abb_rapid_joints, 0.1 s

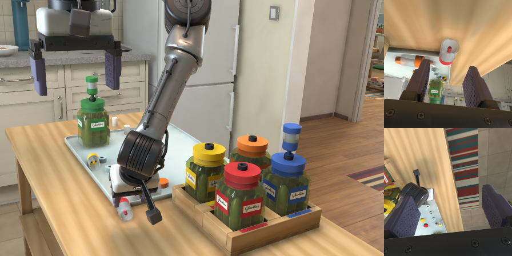R joints 56 11 -70 84 55 -97 65, 517 9 1190, 0 0 -100, 0 -100 0, 94. L joints 46 16 -112 55 94 -68 -146, 327 161 880, -57 8 -82, -14 -99 0, 51. Torso joints 680. Base. Camera 1127 -144 1330, -82 47 -32, 49 87 4
T_ROB_R: MoveAbsJ [56.4,10.5,-70.2,83.7,55.5,-97.3,65.1], vmax, fine, tool0;
T_ROB_R: g_MoveTo 94.0;
T_ROB_L: MoveAbsJ [46.1,16.0,-112.0,54.6,93.6,-68.0,-146.4], vmax, fine, tool0;
T_ROB_L: g_MoveTo 51.4;
Set_torso [680.1];
Set_base [0.0,0.0,0.0];

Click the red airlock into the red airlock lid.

T_ROB_L: MoveAbsJ [45.8,15.7,-112.2,53.9,93.5,-67.3,-146.6], vmax, fine, tool0;
